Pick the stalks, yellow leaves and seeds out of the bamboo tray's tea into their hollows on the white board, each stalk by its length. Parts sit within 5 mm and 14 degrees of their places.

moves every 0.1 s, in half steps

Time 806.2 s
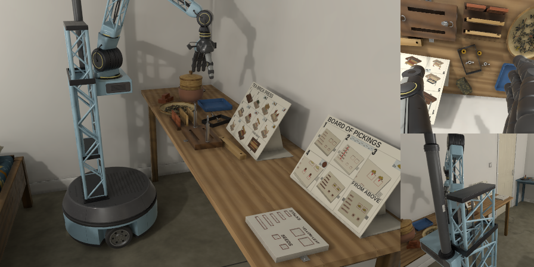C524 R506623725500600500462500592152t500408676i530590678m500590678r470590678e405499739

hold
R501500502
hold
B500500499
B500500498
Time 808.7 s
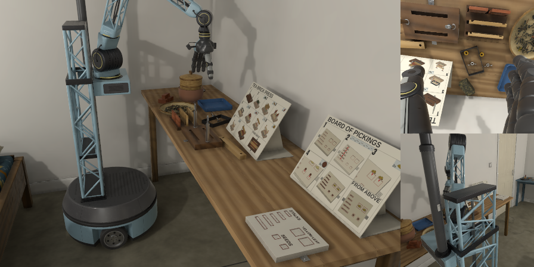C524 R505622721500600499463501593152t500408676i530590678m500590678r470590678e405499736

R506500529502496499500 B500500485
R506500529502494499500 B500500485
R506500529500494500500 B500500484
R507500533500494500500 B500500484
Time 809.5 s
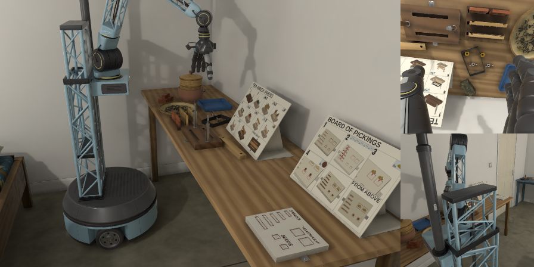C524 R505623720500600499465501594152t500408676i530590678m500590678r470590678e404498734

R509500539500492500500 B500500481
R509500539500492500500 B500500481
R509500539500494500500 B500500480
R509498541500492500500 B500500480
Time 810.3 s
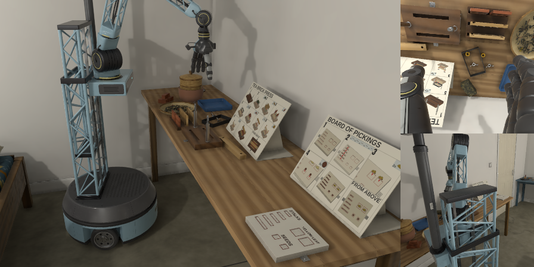C524 R505622719500600499465501594152t500408676i530590678m500590678r470590678e404498732

R511500547500492500500 B500500478
R511500547500492500500 B500500477
R511500547500492500500 B500500477
R511500547502490499500 B500500477
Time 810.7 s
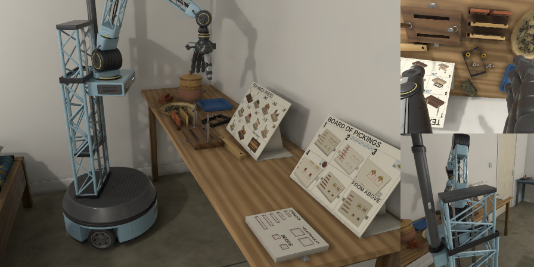C524 R505623718500600499466501594152t500408676i530590678m500590678r470590678e404498730

R511500549502490499500 B500500477
R512498551500490500500 B500500476
R512498551500492500500 B500500476
R511500549500492500500 B500500476
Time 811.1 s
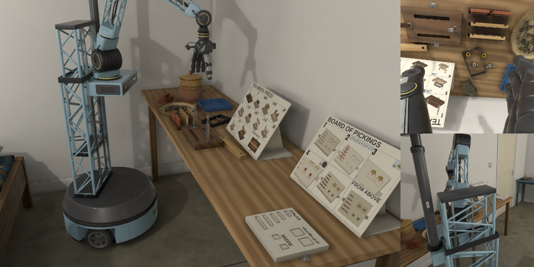C524 R505622718500600500466500594152t500408676i530590678m500590678r470590678e403499728

R512500551500490500500 B500500475
R513500553500490500500 B500500475
R513500553502490499500 B500500475
R513500553502490499500 B500500474
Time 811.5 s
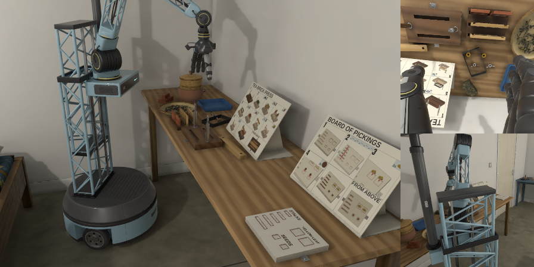C524 R504623718500600500466500594152t500408676i530590678m500590678r470590678e403499727

R513500553500490500500 B500500474
R513500554500490500500 B500500474
R514500556500490500500e509502504 B500500474
R514500556500490500500 B500500474
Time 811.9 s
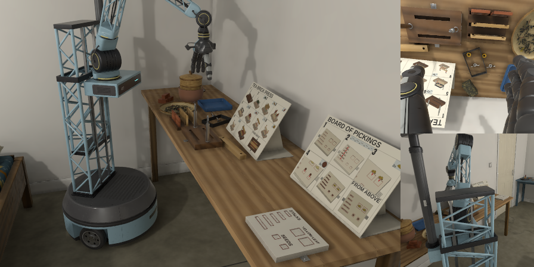C524 R504623717500600499466501594152t500408676i530590678m500590678r470590678e403499724

R513500554500490500500 B500500474
R514498556502490499500 B500500473
R512498557502490499500 B500500473
R513500554500490500500 B500500473
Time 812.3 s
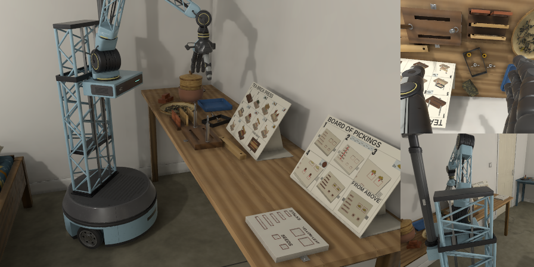C524 R504622717500600500467500594152t500408676i530590678m500590678r470590678e402499722

R514500556500488500500 B500500473
R514500558500488500500 B500500473
R512500557500490500500 B500500473
R514500558500490500500 B500500473
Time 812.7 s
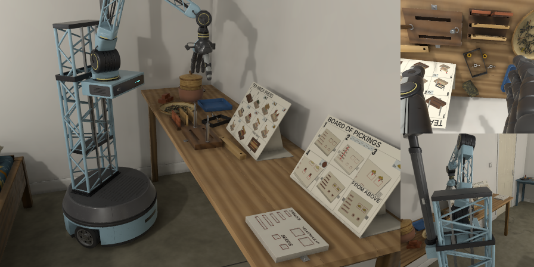C524 R504623717500600499467501594152t500408676i530590678m500590678r470590678e402499720

R514498558502490499500 B500500473
R514498556502490499500 B500500473
R514500556500490500500 B500500473
R514500558500488500500 B500500473
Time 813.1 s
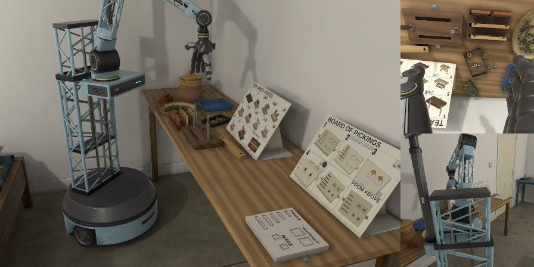C524 R504622717500600499467501594152t500408676i530590678m500590678r470590678e402500718

R514500558500488500500 B500500473
R514500556502490499500 B500500473
R514500558502490499500 B500500473
R514500558500490500500 B500500473
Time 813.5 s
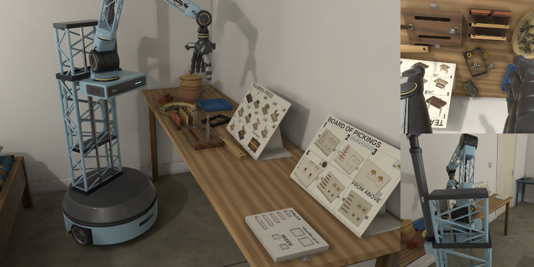C524 R504623717500600500467500594152t500408676i530590678m500590678r470590678e402500716

R514500558500488500500 B500500473
R514500556500488500500 B500500473
R514500556500490500500 B500500473
R514498556500490500500 B500500473
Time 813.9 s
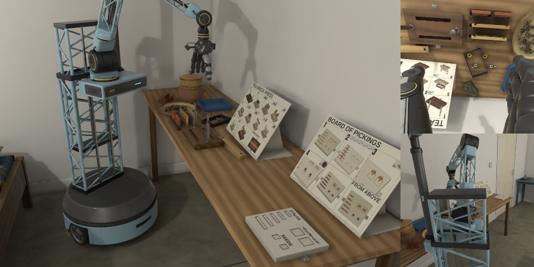C524 R504623716500600499467501594152t500408676i530590678m500590678r470590678e401501714

R514498558502490499500 B500500474
R514500556502490499500 B500500474
R514500556500490500500 B500500474
R514500556500488500500 B500500474
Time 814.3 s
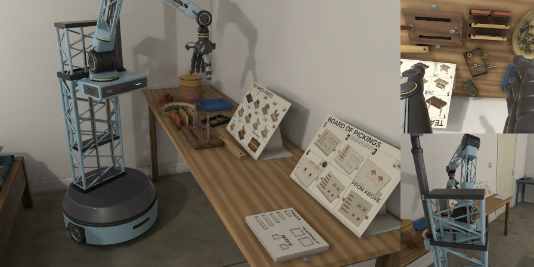C524 R504622716500600499467501594152t500408676i530590678m500590678r470590678e401501712

R514500556500490500500 B500500474
R513500554502490499500e513504501 B500500474
R513500554502490499500e513504501 B500500475
R513500553500490500500e514504505 B500500476
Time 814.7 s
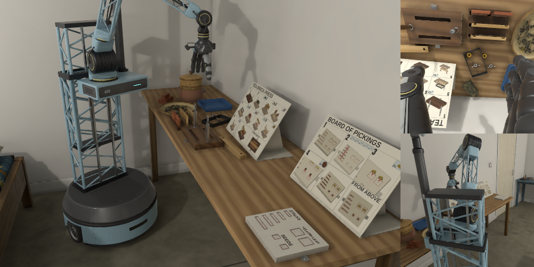C524 R504623716500600500467500594152t500408676i530590678m500590678r470590678e401502709

R513500554500490500500 B500500476
R513498554500490500500 B500500475
R512500551500490500500 B500500475
R512500551500490500500 B500500476
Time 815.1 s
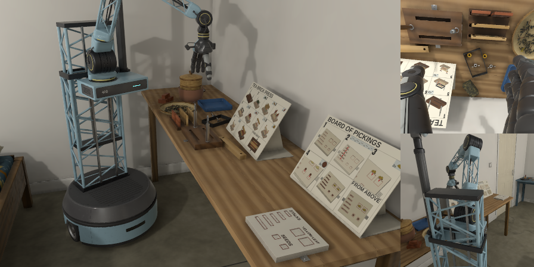C524 R504623716500600499467501594152t500408676i530590678m500590678r470590678e401503708

R513500553502490499500 B500500477
R513498553502490499500 B500500477
R512500551500490500500 B500500477
R511500549500492500500 B500500477
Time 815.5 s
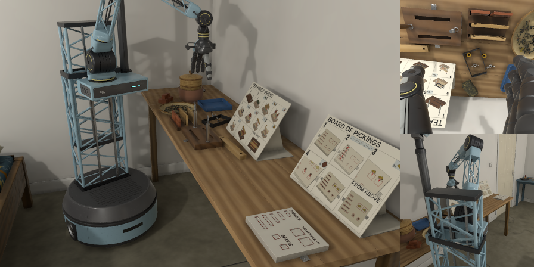C524 R504623717500600500466500594152t500408676i530590678m500590678r470590678e401503706

R511500549500492500500 B500500478
R511498547499492498500 B500500479
R511500549499490498500 B500500479
R511500549502490499500 B500500479
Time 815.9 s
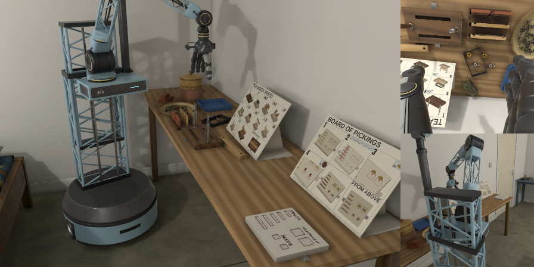C524 R504623718500600499466501594152t500408676i530590678m500590678r470590678e401504705

R510500545502492499500 B500500479
R510498543500492500500 B500500480
R510498545500492500500 B500500480
R512500544500492500500 B500500481
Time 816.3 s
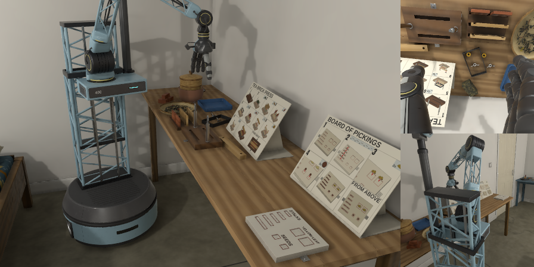C524 R504622718500600500466501594152t500408676i530590678m500590678r470590678e400504703

R509502541500492500500 B500500481
R509500541500492500500 B500500482
R509500539500492500500 B500500482
R509500539502494499500 B500500483
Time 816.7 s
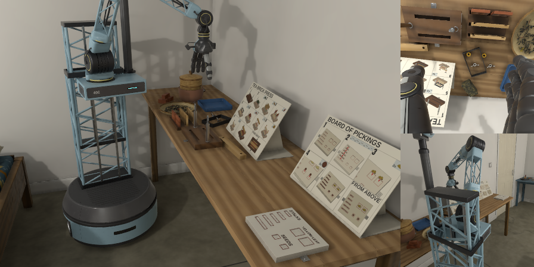C524 R505623718500600499466501594152t500408676i530590678m500590678r470590678e401505702

R509500539502494499500 B500500483
R508498537500494500500 B500500484
R508498535500492500500 B500500485
R508500535500492500500 B500500485
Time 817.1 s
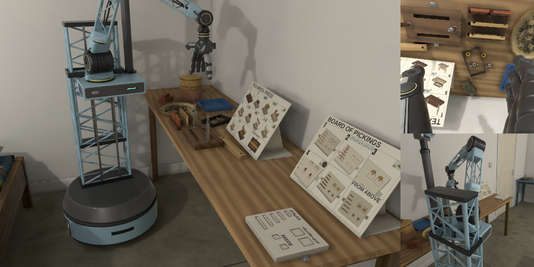C524 R505622719500600500465500594152t500408676i530590678m500590678r470590678e401506701

R507500533500494500500 B500500485
R507500533500494500500 B500500486
R509498531500494500500 B500500487
R508498529500494500500 B500500487
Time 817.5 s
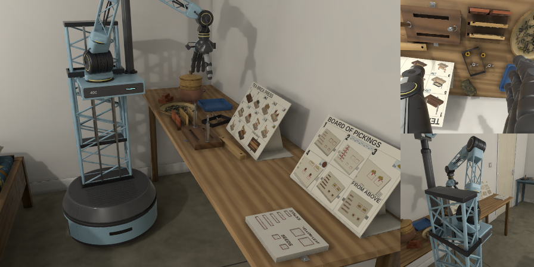C524 R505622719500600499465501594152t500408676i530590678m500590678r470590678e401506700

R506500529 B500500487
R506500528502496499500 B500500488
R505500526502494499500 B500500489
R507500525500494500500 B500500490
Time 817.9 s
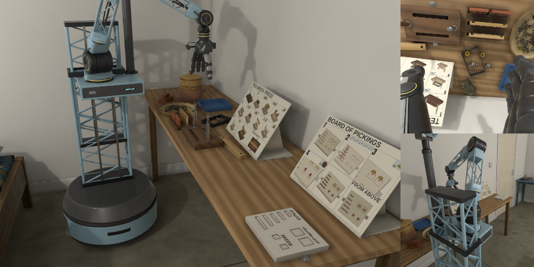C524 R505622719500600500465500594152t500408676i530590678m500590678r470590678e401507699

R507500525500496500500 B500500490
R505500526500496500500 B500500490
R503500520500496500500 B500500491
R503500520500496500500 B500500492
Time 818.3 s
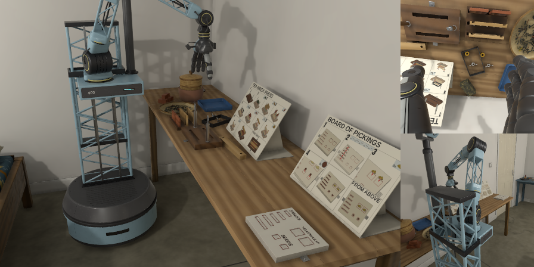C524 R505623720500600500465500594152t500408676i530590678m500590678r470590678e401507699

R505500519500496500500 B500500493
R503500520 B500500493
R502498516500498500500 B500500494
R502498514500498500500 B500500494
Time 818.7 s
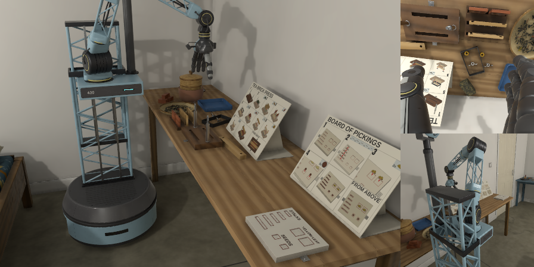C524 R505622721500600500465500593152t500408676i530590678m500590678r470590678e402507699

R504500513500496500500 B500500495
R504500513 B500500495
R503500512 B500500496
R501498510499498498500
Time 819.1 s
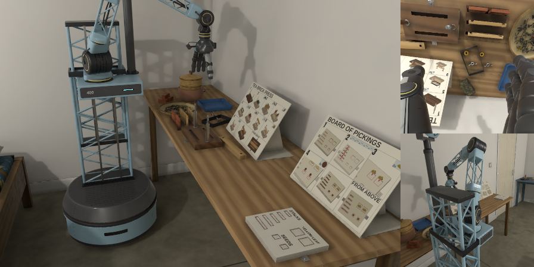C524 R505623721500600499464500593152t500408676i530590678m500590678r470590678e402508699

R500500508 B500500498
R500500508500498500500
B500500498
R501500504
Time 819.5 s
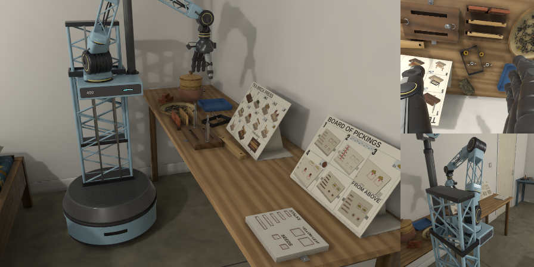C524 R505623722500600499464501593152t500408676i530590678m500590678r470590678e402508699

R501498504
R501498504
hold
hold
R499500502
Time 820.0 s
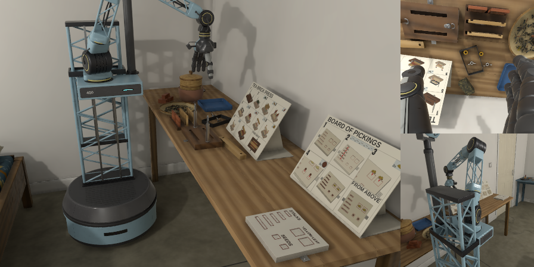C524 R506622722500600499464501593152t500408676i530590678m500590678r470590678e402508699

hold
R501500502500498500500
R500500500
R499500498
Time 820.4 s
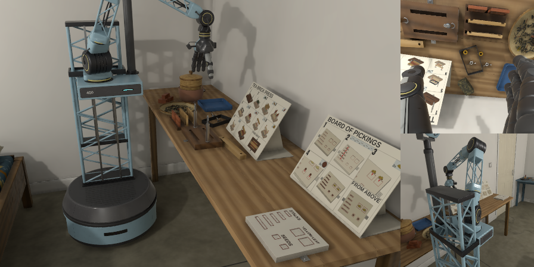C524 R506623723500600499463501593152t500408676i530590678m500590678r470590678e402508699

hold
R500500500 B501500500
R501500502 B505500500
B512500500
